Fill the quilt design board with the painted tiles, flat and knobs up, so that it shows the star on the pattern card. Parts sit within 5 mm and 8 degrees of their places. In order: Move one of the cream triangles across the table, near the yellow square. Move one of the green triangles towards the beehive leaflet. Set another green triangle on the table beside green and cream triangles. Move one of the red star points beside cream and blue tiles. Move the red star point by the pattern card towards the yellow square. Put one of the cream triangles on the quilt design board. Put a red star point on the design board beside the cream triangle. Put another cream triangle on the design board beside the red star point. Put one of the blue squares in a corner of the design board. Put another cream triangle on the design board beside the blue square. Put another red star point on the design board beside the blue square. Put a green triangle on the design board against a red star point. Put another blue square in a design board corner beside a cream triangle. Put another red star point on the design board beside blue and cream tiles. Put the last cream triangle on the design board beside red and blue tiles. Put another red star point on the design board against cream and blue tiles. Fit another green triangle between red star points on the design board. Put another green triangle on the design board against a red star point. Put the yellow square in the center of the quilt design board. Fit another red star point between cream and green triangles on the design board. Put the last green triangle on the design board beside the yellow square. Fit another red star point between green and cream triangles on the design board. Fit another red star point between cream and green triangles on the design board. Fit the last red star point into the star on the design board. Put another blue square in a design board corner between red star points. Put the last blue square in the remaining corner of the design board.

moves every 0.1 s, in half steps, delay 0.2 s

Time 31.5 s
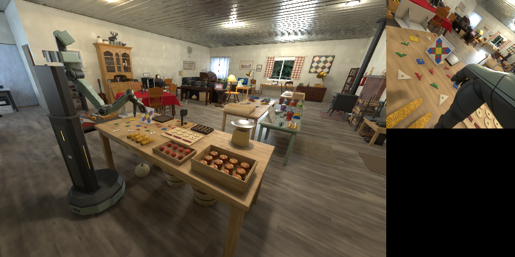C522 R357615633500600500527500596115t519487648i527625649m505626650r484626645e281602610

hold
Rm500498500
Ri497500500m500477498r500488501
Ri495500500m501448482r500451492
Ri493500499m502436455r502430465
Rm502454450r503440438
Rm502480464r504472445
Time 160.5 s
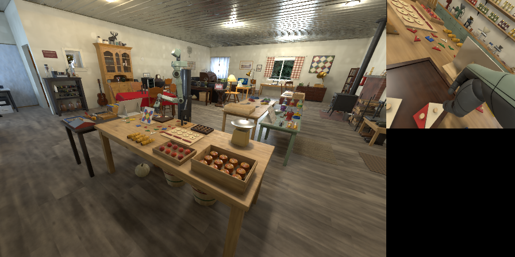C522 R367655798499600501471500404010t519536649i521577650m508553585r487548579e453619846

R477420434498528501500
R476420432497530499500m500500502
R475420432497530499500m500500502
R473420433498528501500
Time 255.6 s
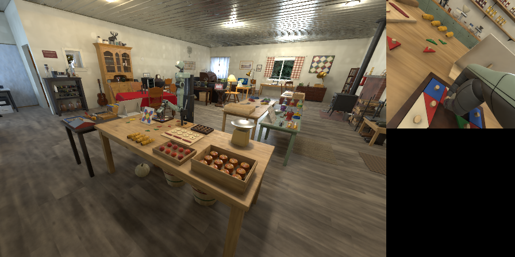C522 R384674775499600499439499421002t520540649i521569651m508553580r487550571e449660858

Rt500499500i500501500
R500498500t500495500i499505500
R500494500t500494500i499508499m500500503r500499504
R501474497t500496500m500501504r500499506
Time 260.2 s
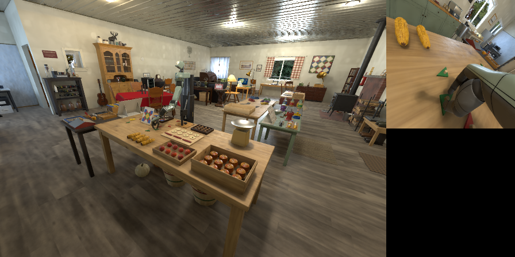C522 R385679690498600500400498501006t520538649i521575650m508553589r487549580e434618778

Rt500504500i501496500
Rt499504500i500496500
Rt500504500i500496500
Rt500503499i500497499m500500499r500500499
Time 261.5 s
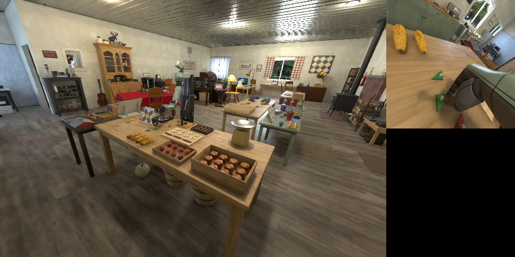C522 R385668694499600500400499500000t520548648i522565649m508552582r487549573e434624783

R501494528502498499500t499502500i500499501r500499508
Ri500497501
R500502500t500501499i500498499
Rt500505499i501494498m500500497r500500497
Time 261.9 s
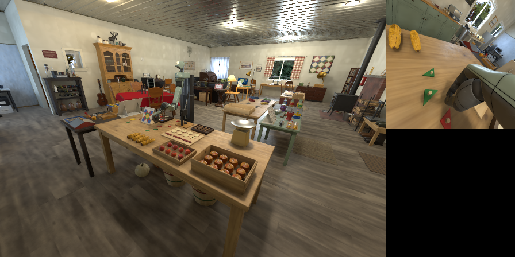C522 R386664702499600499400499497000t520549648i522566651m508552588r487548579e435630789

Ri501496498
Rm500500496r500500496
Rt501504499m500500496r500500497
Rr500501497
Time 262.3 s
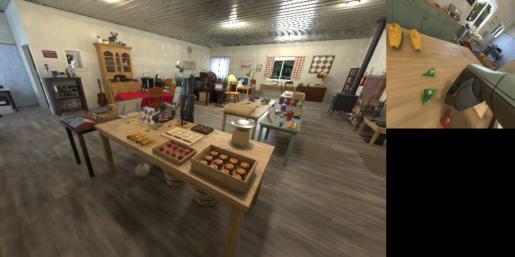C522 R386665702499600500400499497000t519549649i522564650m508553586r487548577e435630789

hold
Rt500503499
R498500496500502500500
R494498476500506500500t500498500i500501500m500500501r500500501
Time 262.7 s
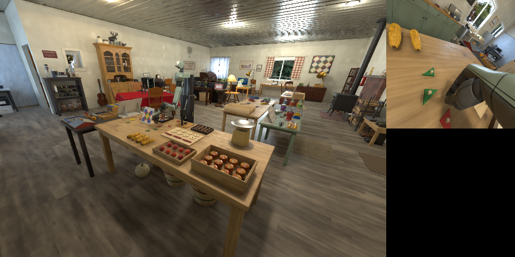C522 R386665702499600500400499497000t520550649i522565650m508553583r487549574e435630789

R490500457500512500500t500491500i499508500m500500505r500499504
R490506452500514500500t500487500i498512500m500500506r500499506
R490514457498512501500m500500505
R492520466498510501500
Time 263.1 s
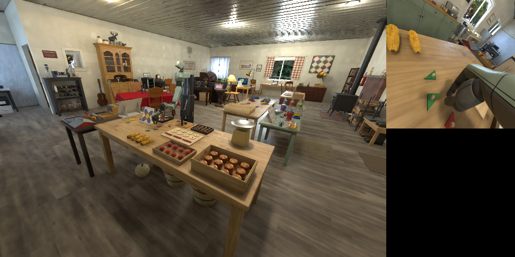C522 R384665694499600500400499505000t520542649i522571650m508552587r487548577e433621780

R495526485
R498526496
R500516500
R500504500
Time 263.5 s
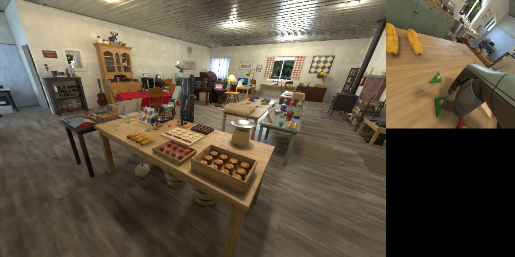C522 R383671690499600500400499509009t520536649i521577650m508552589r487548580e433614776

hold
hold
R500518500
R499536498
R499538498
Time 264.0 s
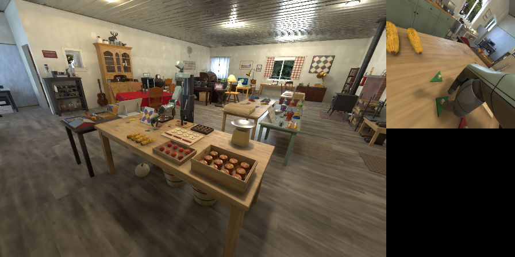C522 R383672690499600499400499509009t520536649i521577650m508552589r487548580e433614776

R500528500
R500514500
hold
hold
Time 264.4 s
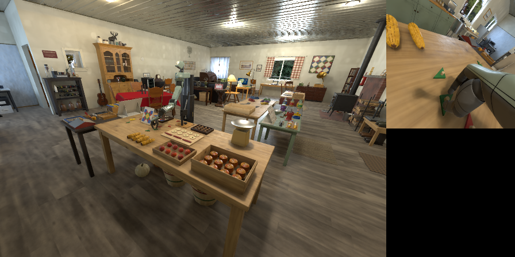C522 R383679690499600500400499509009t520536649i521577650m508552589r487548580e433613775

hold
Rt500504500i500497500
Rt500505500i501495500
Rt500505500i501495500
Rt500505500i501495500
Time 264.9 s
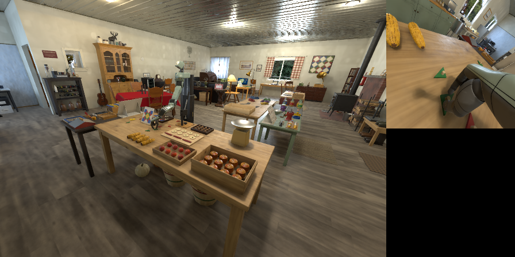C522 R383679690499600500400499509005t520539649i521574650m508552589r487548580e432613775

Rt500504500i500495500
Rt500504500i500495500
Rt500502499i500497499
Rt500505498i501495498m500500497r500500497
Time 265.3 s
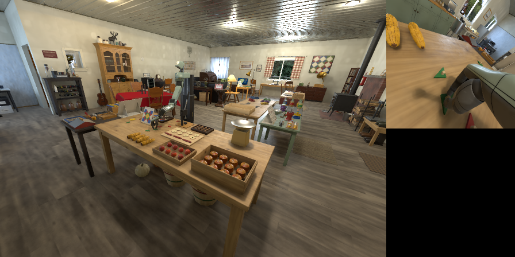C522 R383679690499600499400499509000t520542649i521570651m508552589r487548580e432613775

R501486502m500499496r500500496
R501458502t500507498i501494498
R500446511m500500496r500500497
R503456527t501506499m500500496r500500497
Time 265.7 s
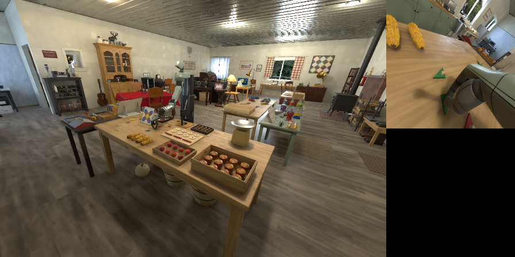C522 R383675690499600499400499509000t519543648i522570650m508552586r487548576e433615776

R502470540502498499500
R504472544502496499500m500501497r500501497
R504478555500496500500
R506488569500496500500
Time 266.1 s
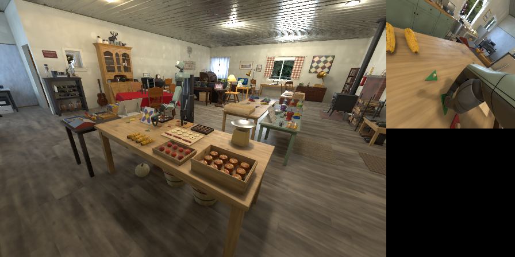C522 R384666697499600499400499507000t519543649i522569650m508552582r487549573e434624783

R508496577502494499500
R507498585502494499500
R506500593502494499500
R508502602503492501500
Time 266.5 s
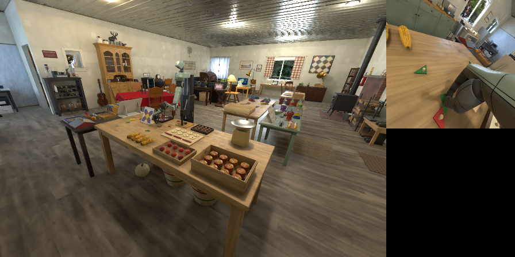C522 R385664713499600498400499503000t519543649i522569650m508553581r487550571e435637796

R508504608503490501500
R505504611504486498500
R503502610504482498500
R501502611502482499500
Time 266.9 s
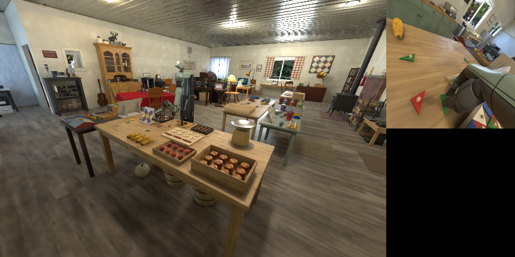C522 R387664736499600498400499495000t519543649i522569650m508553581r487550571e438649815

R503504612502482499500
R505504611503482501500
R507502610503484501500
R507502604502486499500
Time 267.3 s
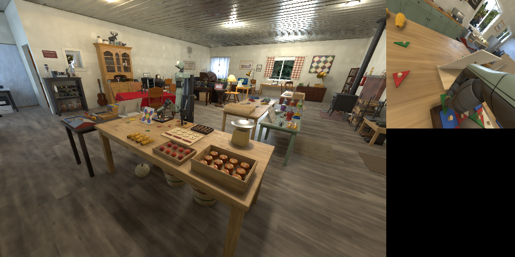C522 R388665761499600499402498481000t519543649i522569650m508553581r487550571e442657837

R506502598502486499500
R505510570502490499500
R503524536
R500524511
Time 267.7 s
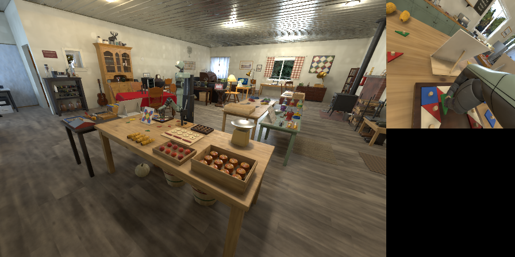C522 R389665781499600499404499471000t519543649i522569650m508553581r487550571e449660856

R499512503503500501500
hold
hold
R502502499
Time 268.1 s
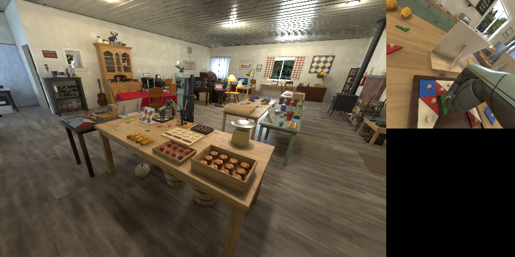C522 R389669782499600500404499471000t519543649i522569650m508553581r487550571e450660859

R501512497500504500500
R501522497500508500500
R502520499500506500500
R500514500
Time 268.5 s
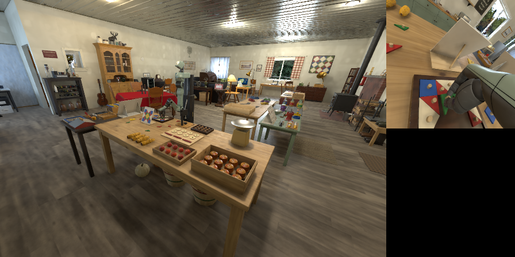C522 R389671782499600500404499474000t519543649i522569650m508553581r487550571e451660860

R500510500
R500508500498502501500
R500506496498504501500
R499504494500506500500
